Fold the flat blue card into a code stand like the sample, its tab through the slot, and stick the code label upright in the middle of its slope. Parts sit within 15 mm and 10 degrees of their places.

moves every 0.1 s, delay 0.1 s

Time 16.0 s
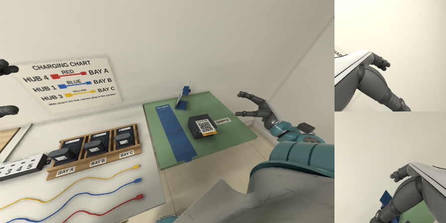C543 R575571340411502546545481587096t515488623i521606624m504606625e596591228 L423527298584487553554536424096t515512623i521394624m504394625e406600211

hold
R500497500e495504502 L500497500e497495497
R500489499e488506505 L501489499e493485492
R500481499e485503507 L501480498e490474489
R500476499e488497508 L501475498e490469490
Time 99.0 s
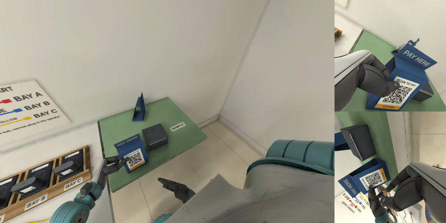C543 R495623285414457527469587539006t515532624i515562626m506543574e603590242 L453624306578527557562482424000t520462623i517451624m507455563e421610189

L504528495t495491497i502509497
L503526494t494493498i501508497
L503526494t495494498
L503523496t496495498i500508496
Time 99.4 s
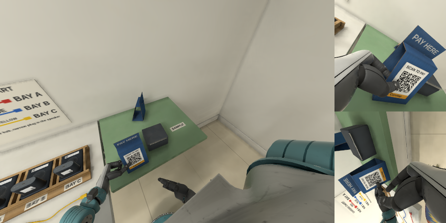C543 R495623284414457527469587539006t515532624i515562626m506543574e603590242 L454633305578527556562481424000t518462623i517450625m507455562e421610187

L502516498497500499500i501507497
L501508499495500498500
L500505499
hold
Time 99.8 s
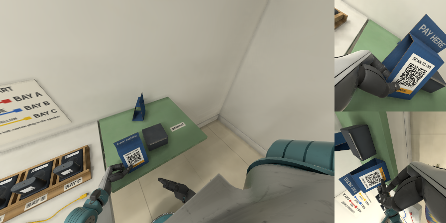C543 R495623284414457527469587539006t515532624i515562626m506543574e603590242 L454637304578528556562477425000t517463623i517450624m507455562e421610188

hold
hold
L500503499499500500500
Lt497494499
L500500500500500500500
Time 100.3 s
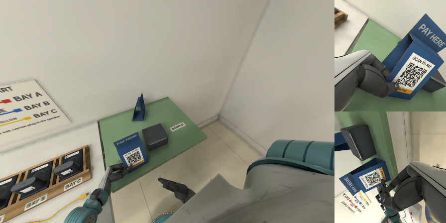C543 R495623284414457527469587539006t515532624i515562626m506543574e603590242 L454638304578528555562477425000t517463623i517450624m507455562e421610188

hold
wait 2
L500500500
hold
hold
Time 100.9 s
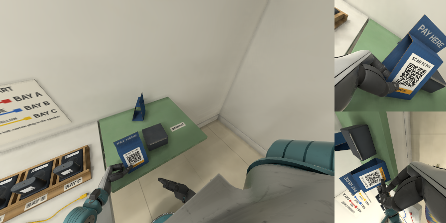C543 R495623284414457527469587539006t515532624i515562626m506543574e603590242 L454637304578528555562477425000t515463624i517450625m507455562e421610188

hold
Lt499495498i501506498
Lt499498499i500503499
Lt500501500i500500499
Lt500501500i500499500
Lt500502500i500498500
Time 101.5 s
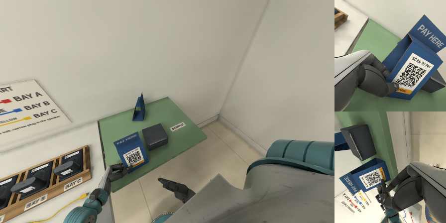C543 R495623284414457527469587539006t515532624i515562626m506543574e603590242 L454637304578528555562477425000t515463624i517449625m507455562e421610188

Lt500502500i500498500
Lt500504500i500496500
Lt500507500i499490500m500501505
Lt500505500i499490501m500501504
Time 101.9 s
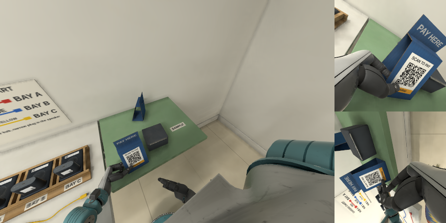C543 R495623284414457527469587539006t515532624i515562626m506543574e603590242 L454637304578528555562477425000t515466624i517447624m507455562e421610188

Li499492501m500501508
Li499496501m500500504
Li499498500
Lm500500502
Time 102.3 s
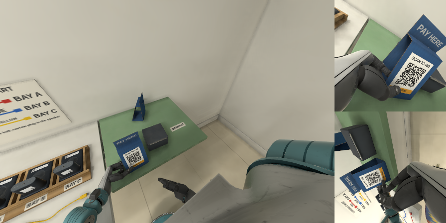C543 R495623284414457527469587539006t515532624i515562626m506543574e603590242 L454637304578528555562477425009t515471624i516437625m507457570e421610188

L494500496
L485500490m499500502
L479496487m499500502
L478492486m500500502
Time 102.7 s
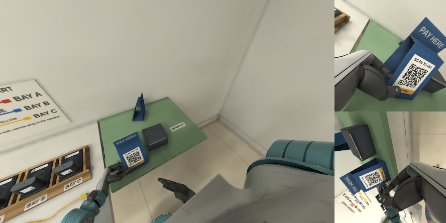C543 R495623284414457527469587539006t515532624i515562626m506543574e603590242 L451637302578528555562477425010t515471624i515436625m507457571e418609186

L480481485m500500502
L483467483
L488464484
L491468487
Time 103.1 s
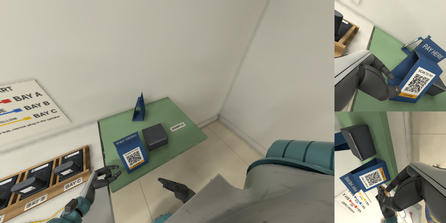C543 R495623284414457527469587539006t515532624i515562626m506543574e603590242 L443629296578528556562477425010t515471624i515436625m506457574e410603179

L495480492
L498491497
hold
hold
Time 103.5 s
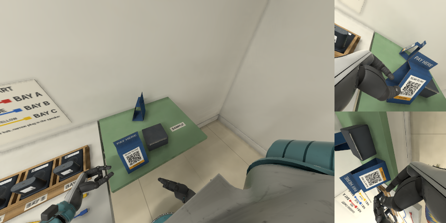C543 R495623284414457527469587539006t515532624i515562626m506543574e603590242 L440620292578528555562477425010t515471624i515436625m506457574e408600175

hold
hold
hold
hold
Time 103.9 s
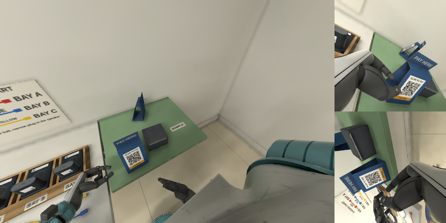C543 R495623284414457527469587539006t515532624i515562626m506543574e603590242 L440620292578528555562477425010t515471624i515436625m506457574e408600175

hold
hold
hold
hold
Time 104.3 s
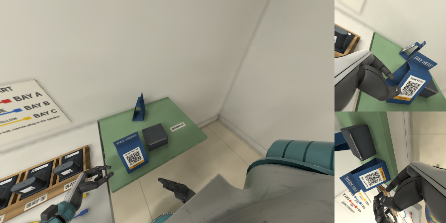C543 R495623284414457527469587539006t515532624i515562626m506543574e603590242 L440620292578528555562477425010t515471624i515436625m506457574e408600175

done
